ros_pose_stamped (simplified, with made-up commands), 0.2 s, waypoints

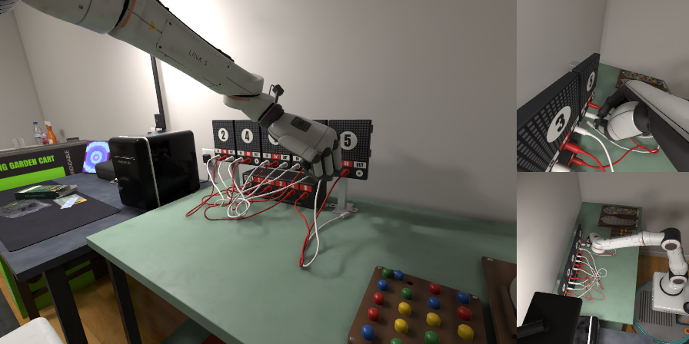R 712 -157 901, 42 -3 -91, -1 -100 4, 0, tips 30 65 174, 30 76 177, 8 62 105, -14 57 94, -30 55 84. Base. Camera 131 -386 1097, 77 58 -28, 59 -81 -6
pose: {position: {x: 0.7118, y: -0.1573, z: 0.9012}, orientation: {x: 0.977, y: 0.001, z: 0.215, w: 0.018}}
gripper: {position: 0.0000}
thumb: {thumb_x: 0.0297, thumb_y: 0.0650, thumb_z: 0.1742}
index: {index_x: 0.0304, index_y: 0.0764, index_z: 0.1769}
middle: {middle_x: 0.0083, middle_y: 0.0618, middle_z: 0.1053}
ring: {ring_x: -0.0138, ring_y: 0.0575, ring_z: 0.0942}
little: {little_x: -0.0301, little_y: 0.0552, little_z: 0.0844}
base: {forward: 0.0000, left: 0.0000, turn_left: 0.000}

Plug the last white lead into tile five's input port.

pose: {position: {x: 0.7145, y: -0.1583, z: 0.9013}, orientation: {x: 0.981, y: 0.002, z: 0.192, w: 0.020}}
thumb: {thumb_x: 0.0307, thumb_y: 0.0793, thumb_z: 0.1685}
index: {index_x: 0.0293, index_y: 0.0642, index_z: 0.1720}
middle: {middle_x: 0.0083, middle_y: 0.0618, middle_z: 0.1055}
ring: {ring_x: -0.0139, ring_y: 0.0576, ring_z: 0.0941}
little: {little_x: -0.0298, little_y: 0.0551, little_z: 0.0844}
base: {forward: -0.0001, left: 0.0000, turn_left: 0.000}
